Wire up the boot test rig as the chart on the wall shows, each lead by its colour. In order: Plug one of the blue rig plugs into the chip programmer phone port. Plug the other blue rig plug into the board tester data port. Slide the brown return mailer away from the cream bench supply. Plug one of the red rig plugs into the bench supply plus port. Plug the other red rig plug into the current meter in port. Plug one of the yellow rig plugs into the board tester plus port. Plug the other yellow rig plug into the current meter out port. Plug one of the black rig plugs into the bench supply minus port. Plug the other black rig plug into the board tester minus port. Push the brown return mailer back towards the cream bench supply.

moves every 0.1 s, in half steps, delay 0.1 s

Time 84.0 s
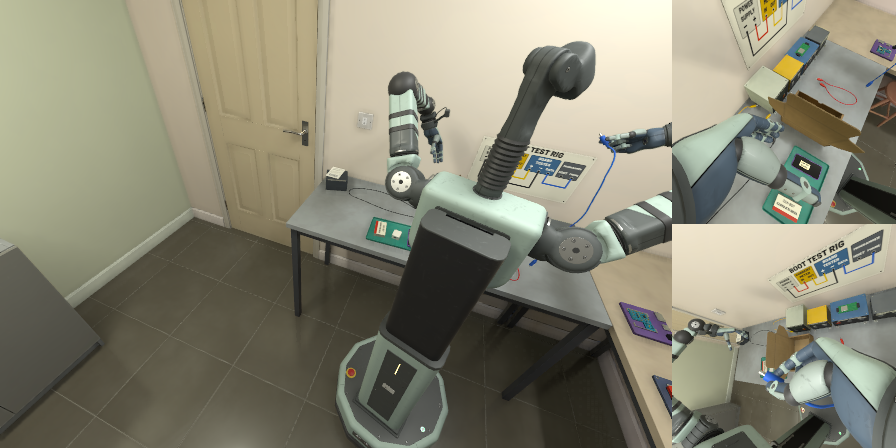C540 R705575441402516511519570569002t513528604i513548606m506538554r491536548e705565362 L615626512497567426434443450081t513510603i518411604m503411605r489410602e558557478

B508495500
B509495500
B509494500
B509494500
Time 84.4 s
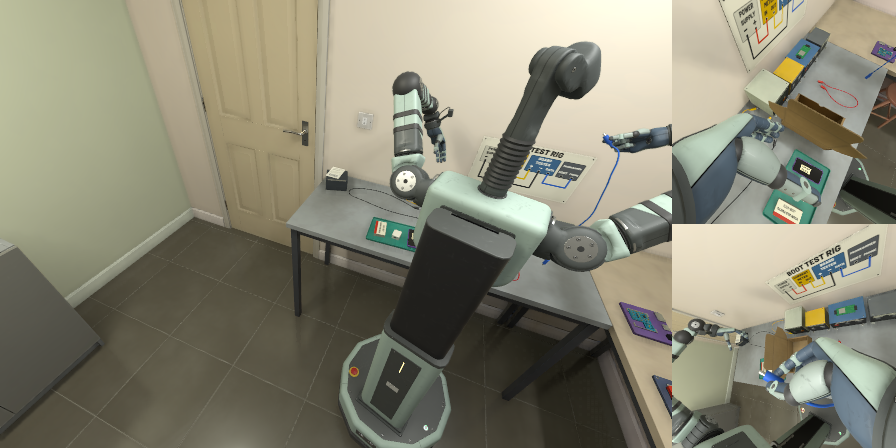C540 R709575443402516511519570569002t513528604i513548606m506538554r491536548e708565363 L619627514497567426434443450081t513510603i518411604m503411605r489410602e562557479

B509493500
B509494500
B509494500
B509494500
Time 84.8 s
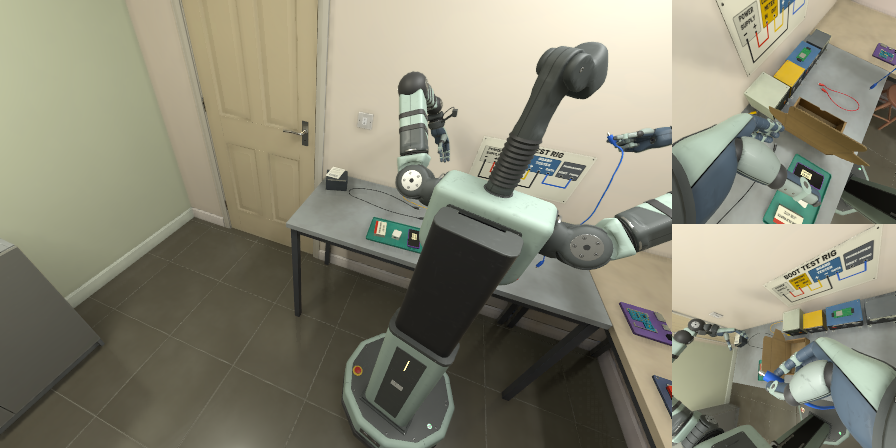C540 R714575444402516511519570569002t513528604i513548606m506538554r491536548e713565365 L623626515497567426434443450081t513510603i518411604m503411605r489410602e566557481

B509494500
B509494500
B508495500
B508495500
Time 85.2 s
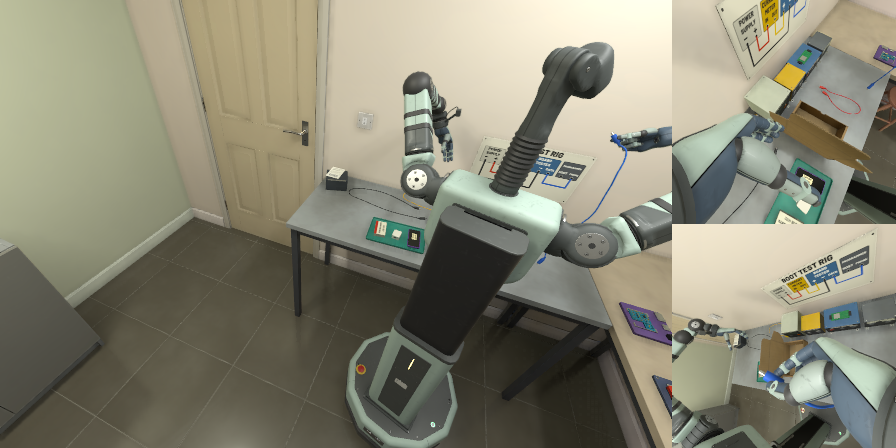C540 R718575445402516511519570569002t513528604i513548606m506538554r491536548e717565366 L627627517497567426434443450081t513510603i518411604m503411605r489410602e570557482

B507495500
B506496500
B505496500
B505497500
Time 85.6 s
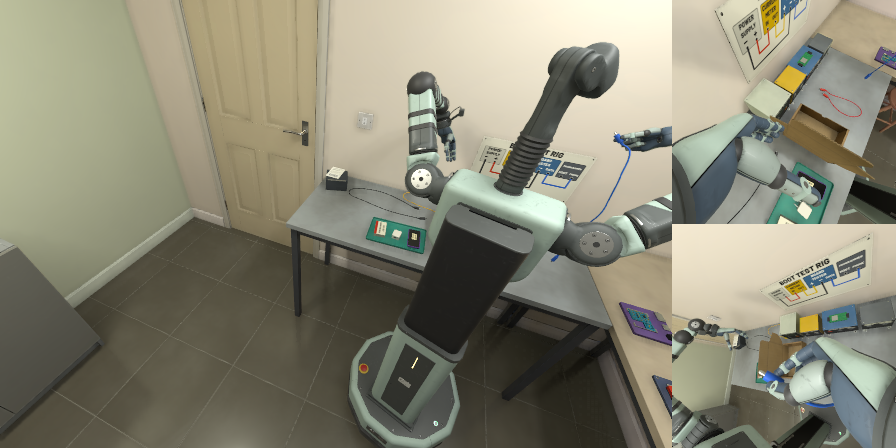C540 R721575446402516511519570569002t513528604i513548606m506538554r491536548e720565367 L630627518497567426434443450081t513510603i518411604m503411605r489410602e573557483

B504497500
B503498500
B502498500
B502499500
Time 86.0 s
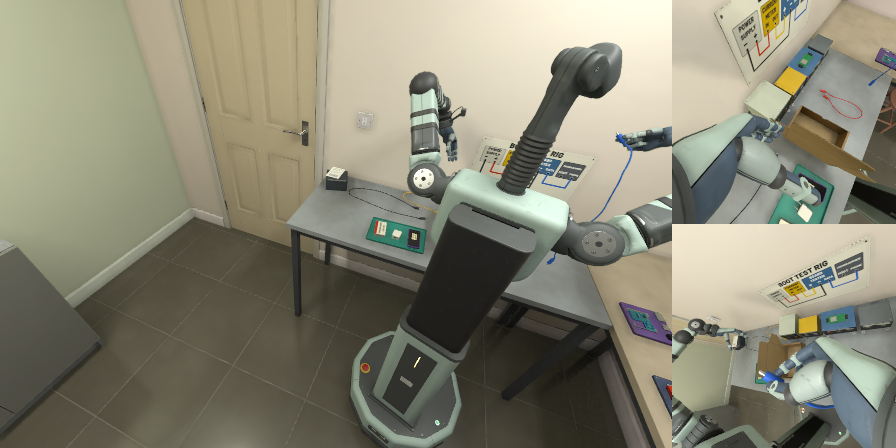C540 R723575447402516511519570569002t513528604i513548606m506538554r491536548e722565368 L632627518497567426434443450081t513510603i518411604m503411605r489410602e575557484

hold
hold
hold
B501500500
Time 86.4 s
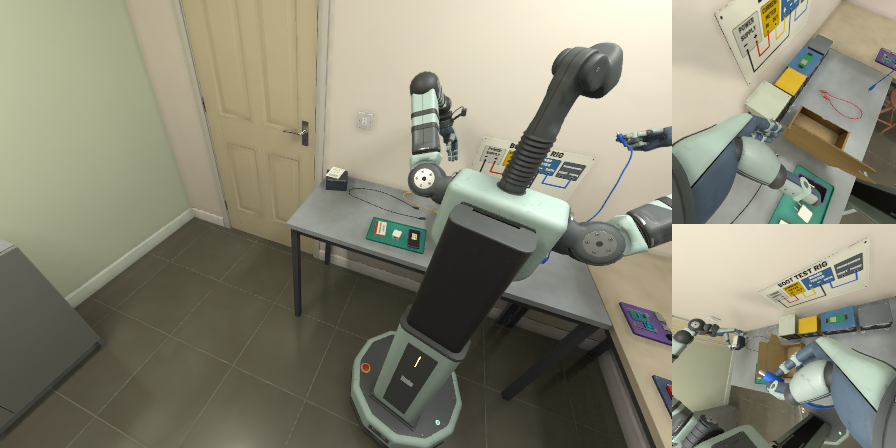C540 R723575447402516511519570569002t513528604i513548606m506538554r491536548e722565368 L632627519497567426434443450081t513510603i518411604m503411605r489410602e575557484

B501499500
B502499500
B502499500
B502499500
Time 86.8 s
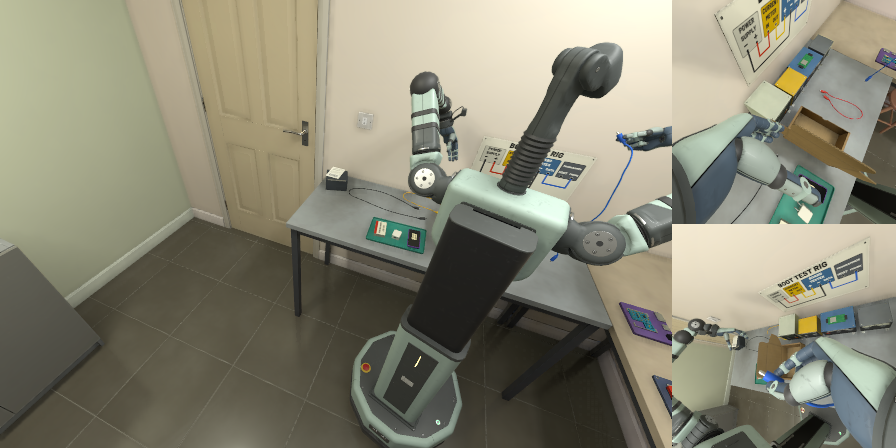C540 R723575447402516511519570569002t513528604i513548606m506538554r491536548e723565368 L633626519497567426434443450081t513510603i518411604m503411605r489410602e576558484

B502498500
B502498500
B503498500
B503498500
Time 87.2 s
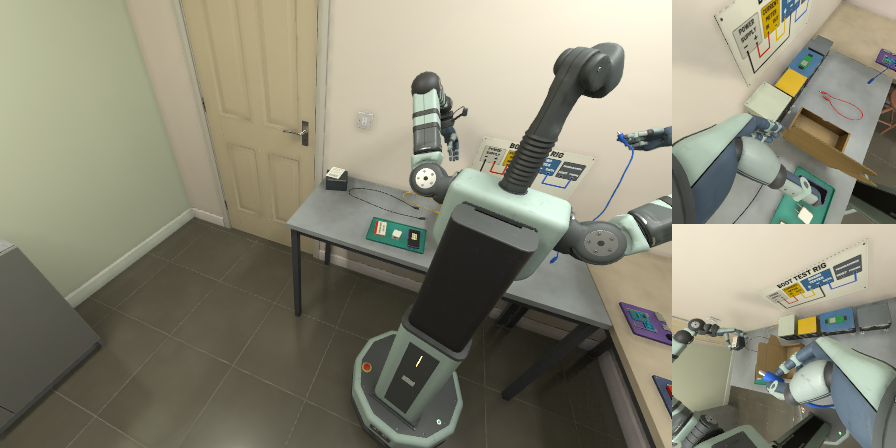C540 R724575448402516511519570569002t513528604i513548606m506538554r491536548e724565369 L634626519497567426434443450081t513510603i518411604m503411605r489410602e577557485

B504498500
B504497500
B504497500
B503497500
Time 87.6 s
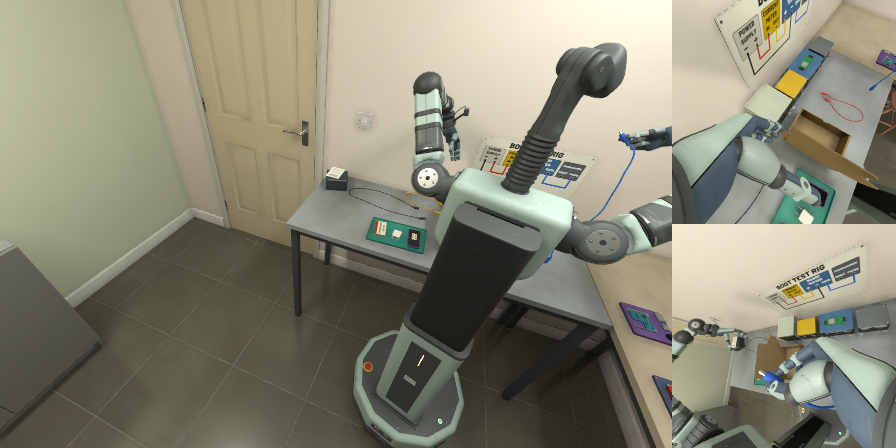C540 R726575449402516511519570569002t513528604i513548606m506538554r491536548e726565369 L636627520497567426434443451081t513510603i518411604m503411605r489410602e579558485

B504498500
B504497500
B505497500
B504497500
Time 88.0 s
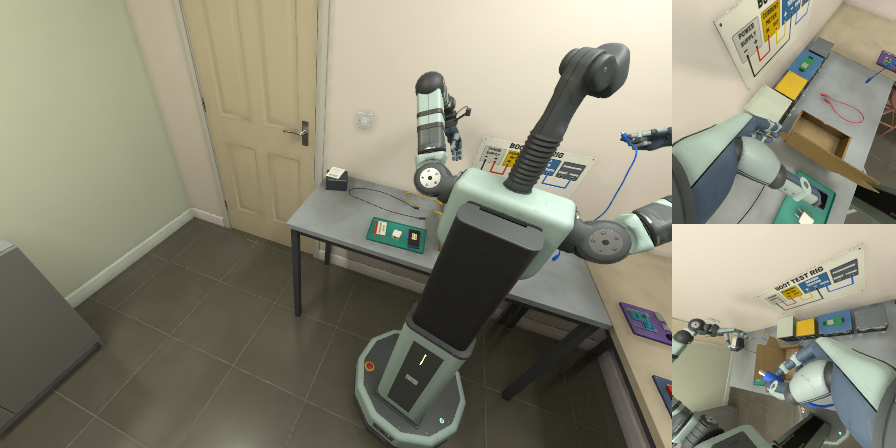C540 R728575449402516511519570569002t513528604i513548606m506538554r491536548e728565370 L638627520497567426434443450081t513510603i518411604m503411605r489410602e581557486

B505497500
B505497500
B505497500
B504497500
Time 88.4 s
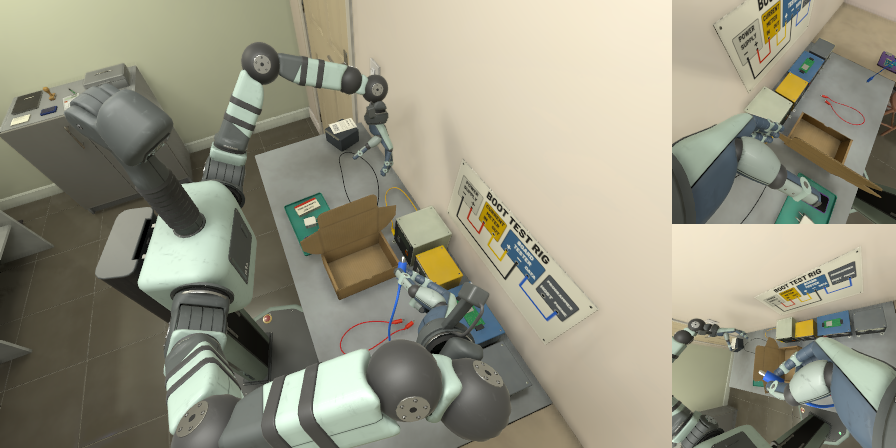C553 R520613307443516581564570531002t513528604i513548606m506538554r491536548e460603255 L513665422443567453419443516081t513510603i518411604m503411605r489410602e450596442

B504497500
B505497500
B505497500
B505497500
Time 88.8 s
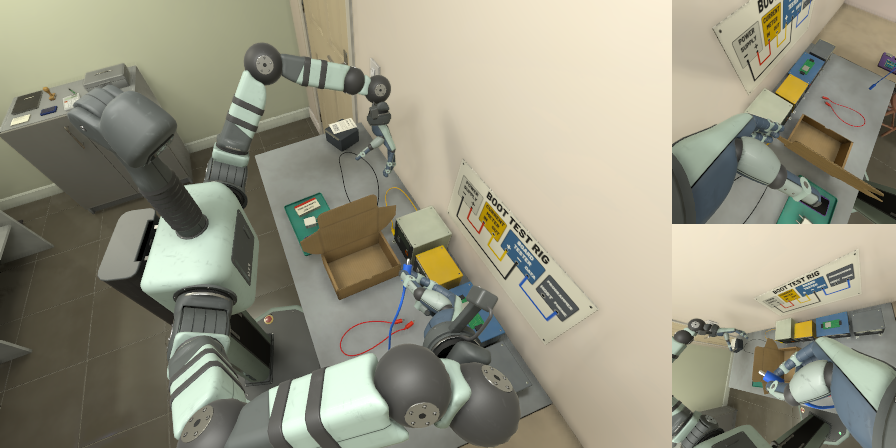C553 R522613306443516581564570531002t513528604i513548606m506538554r491536548e462603254 L515664421443567453419443516081t513510603i518411604m503411605r489410602e452595441

B504497500
B504497500
B504497500
B504497500
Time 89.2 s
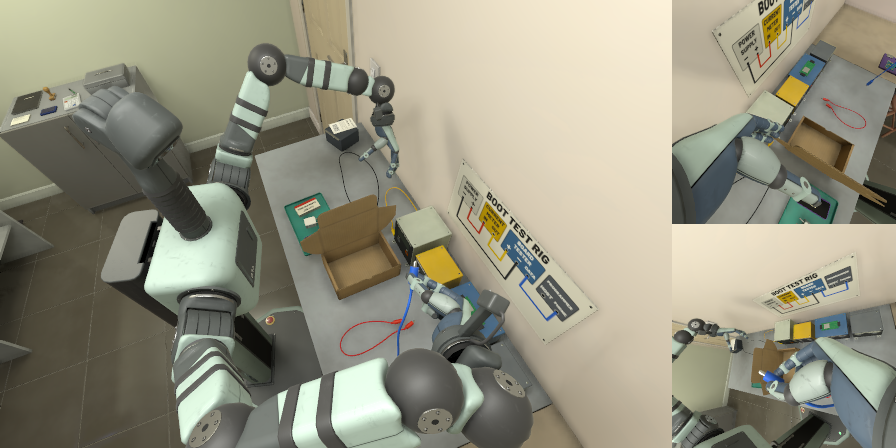C553 R524613304443516581564570531002t513528604i513548606m506538554r491536548e464603253 L517665420443567453419443516081t513510603i518411604m503411605r489410602e454595440

B504497500
B504497500
B504498500
B504498500
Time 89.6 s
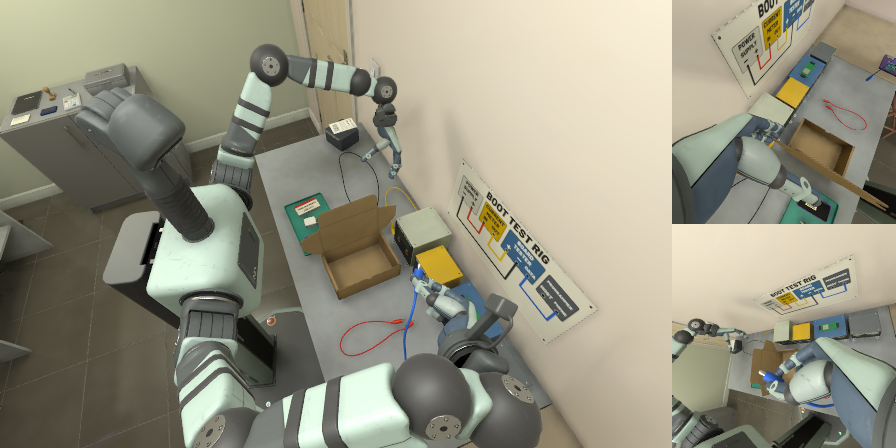C553 R526613303443516581564570531002t513528604i513548606m506538554r491536548e466603252 L519665419443567453419443516081t513510603i518411604m503411605r489410602e455596439

B503498500
B503498500
B502498500
B502498500
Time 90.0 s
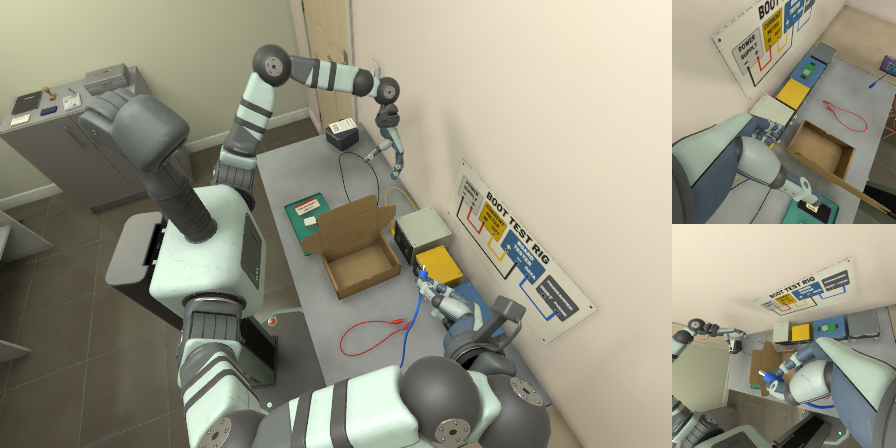C553 R527613303443516581564570531002t513528604i513548606m506538554r491536548e467603251 L520665418443567453419443516081t513510603i518411604m503411605r489410602e457595438

B502499500
B502499500
hold
B501499500
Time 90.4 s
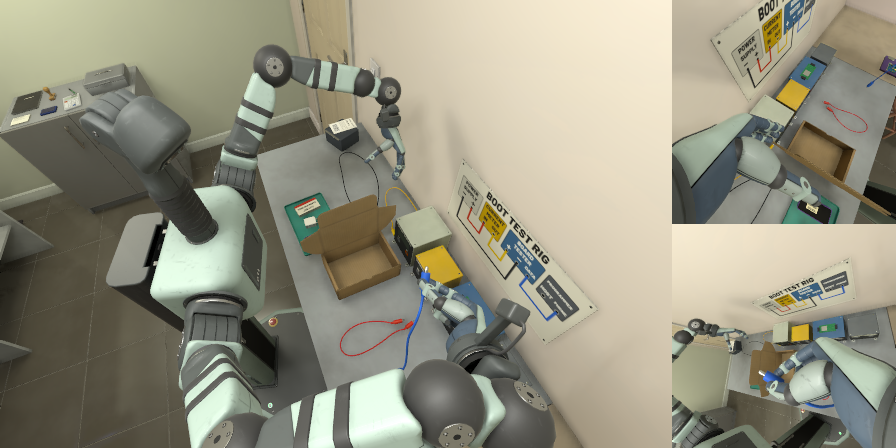C553 R528613302443516581564570531002t513528604i513548606m506538554r491536548e468603250 L521665417443567453419443516081t513510603i518411604m503411605r489410602e457595437

hold
hold
hold
B501499500
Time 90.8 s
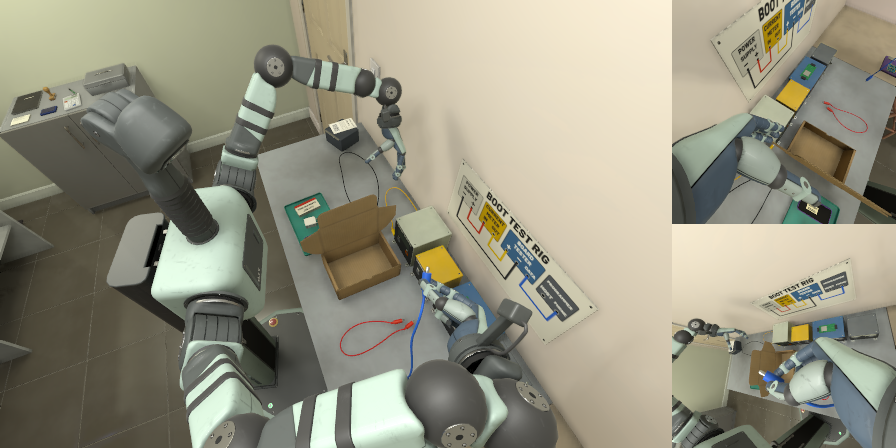C553 R528613302443516581564570531002t513528604i513548606m506538554r491536548e468603250 L521665417443567453419443516081t513510603i518411604m503411605r489410602e458595437

B502499500
hold
hold
hold
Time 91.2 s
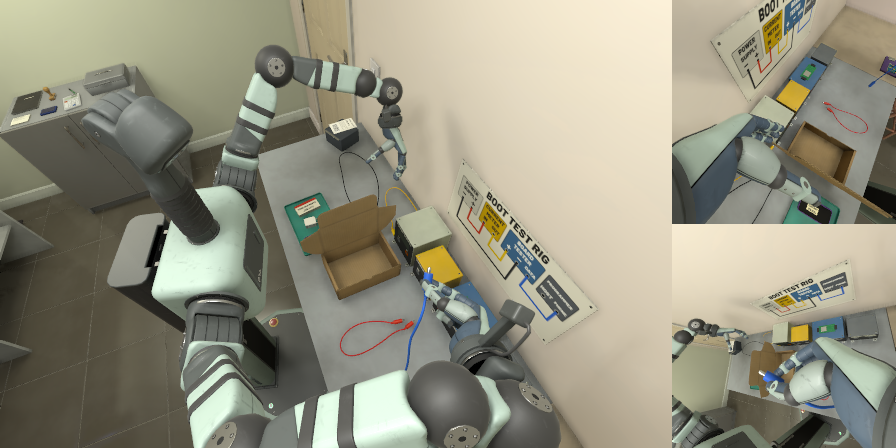C553 R529613302443516581564570531002t513528604i513548606m506538554r491536548e469603250 L522665417443567453419443516081t513510603i518411604m503411605r489410602e458596437

hold
hold
hold
hold
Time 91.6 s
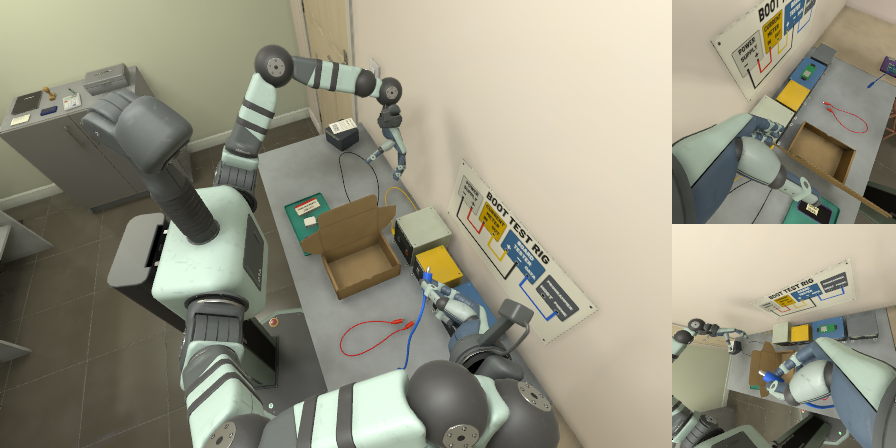C553 R528613302443516581564570531002t513528604i513548606m506538554r491536548e468603250 L522664417443567453419443516081t513510603i518411604m503411605r489410602e458595437

hold
hold
hold
hold
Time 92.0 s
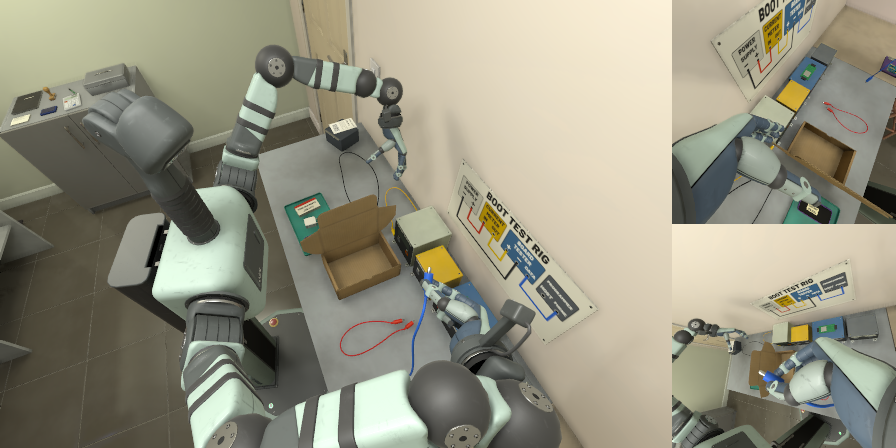C553 R528613302443516581564570531002t513528604i513548606m506538554r491536548e468603250 L522665417443567453419443516081t513510603i518411604m503411605r489410602e458595437

hold
hold
hold
hold
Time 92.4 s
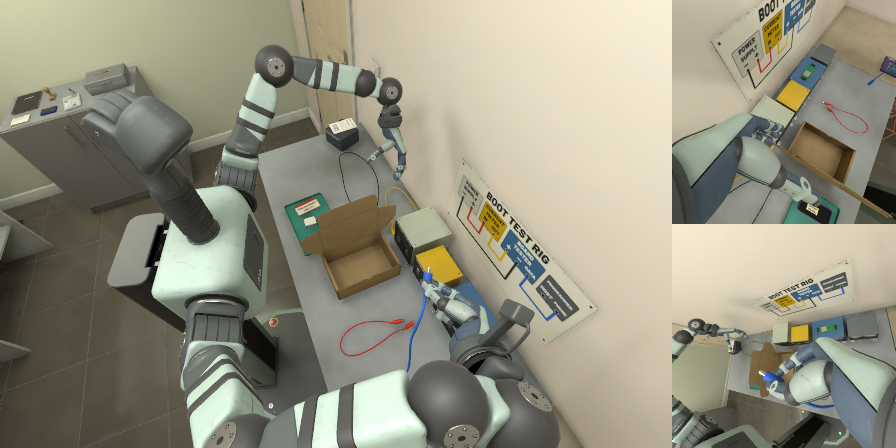C553 R528613302443516581564570531002t513528604i513548606m506538554r491536548e468603250 L522665417443567453419443516081t513510603i518411604m503411605r489410602e458595437

hold
hold
hold
hold
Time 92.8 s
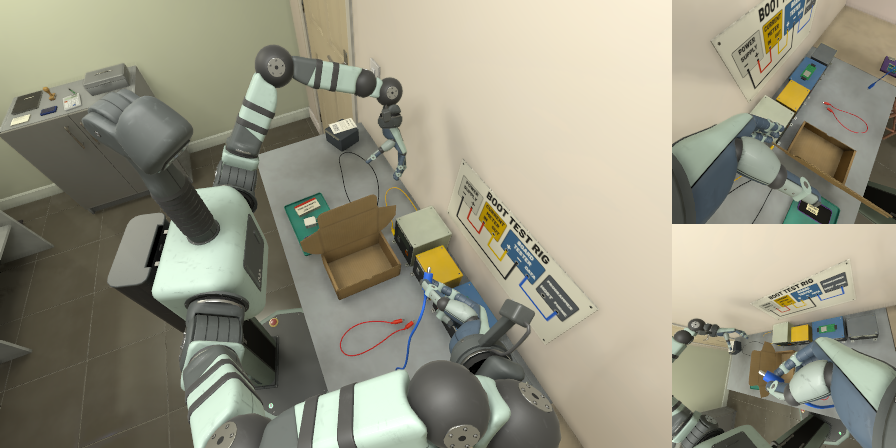C553 R528613302443516581564570531002t513528604i513548606m506538554r491536548e468603250 L522665417443567453419443516081t513510603i518411604m503411605r489410602e458595437

hold
hold
hold
hold
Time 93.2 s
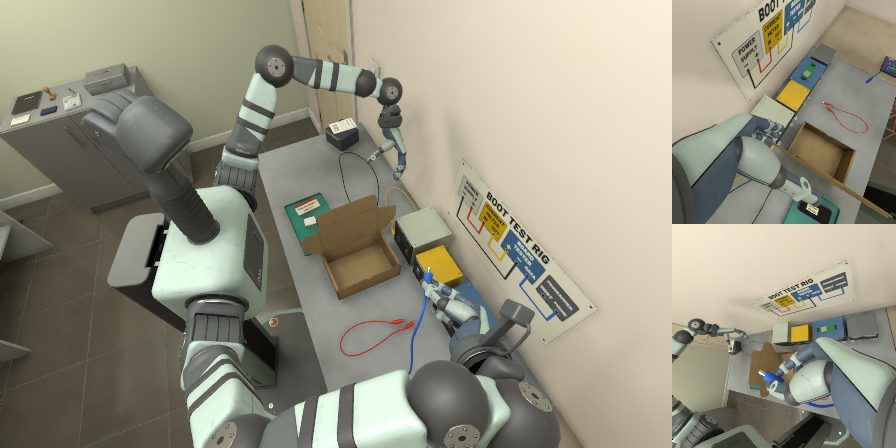C553 R528613302443516581564570531002t513528604i513548606m506538554r491536548e468603250 L522665417443567453419443516081t513510603i518411604m503411605r489410602e458595437

hold
hold
Ri502490496
hold
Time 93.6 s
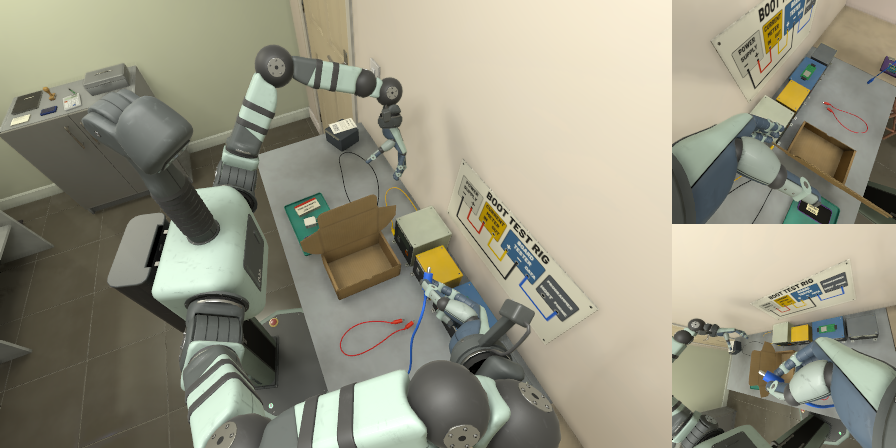C553 R528613302443516581564570531002t513527604i513548606m506538554r491536548e468603250 L522665417443567453419443516081t513510603i518411604m503411605r489410602e458595437

hold
hold
hold
Rt502508498i501492497
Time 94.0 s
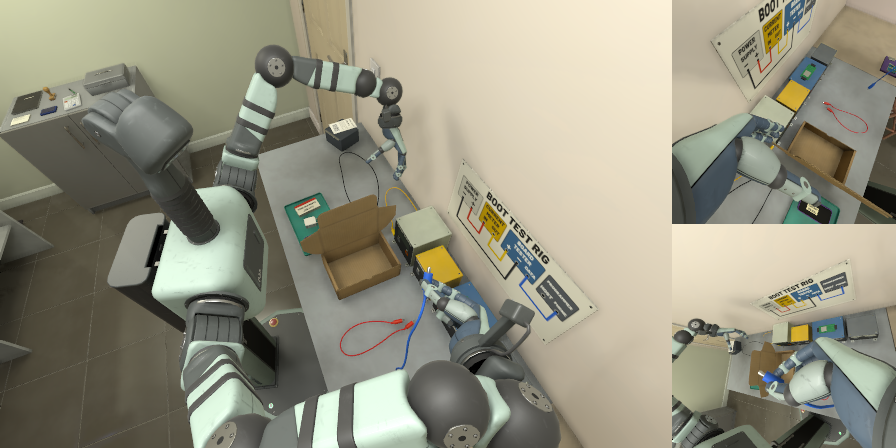C553 R528613302443516581564570531003t513527604i514547605m506538554r491536548e468603250 L522665417443567453419443516081t513510603i518411604m503411605r489410602e458595437

hold
hold
hold
hold
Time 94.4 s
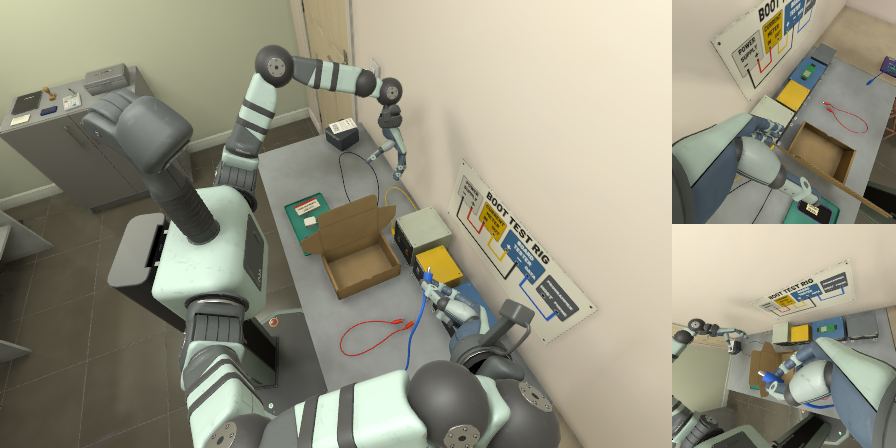C553 R528613302443516581564570531003t513527604i514547605m506538554r491536548e468603250 L522665417443567453419443516081t513510603i518411604m503411605r489410602e458595437

hold
hold
hold
hold
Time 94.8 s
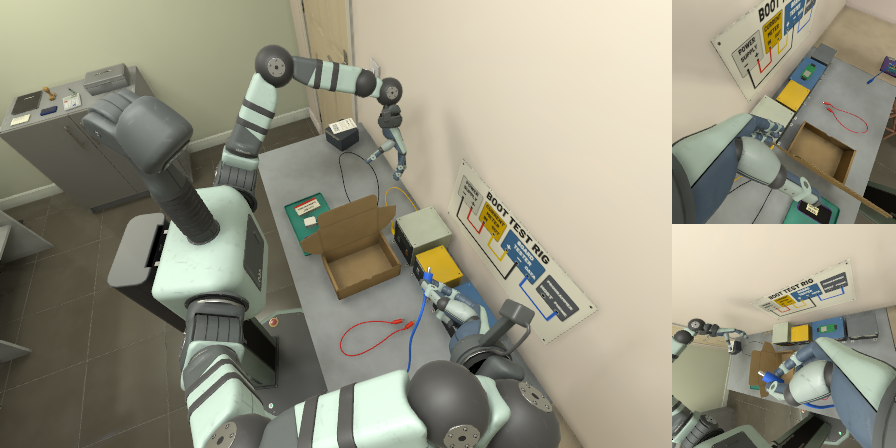C553 R528613302443516581564570531003t513527604i514547605m506538554r491536548e468603250 L522665417443567453419443516081t513510603i518411604m503411605r489410602e458595437

hold
hold
hold
hold
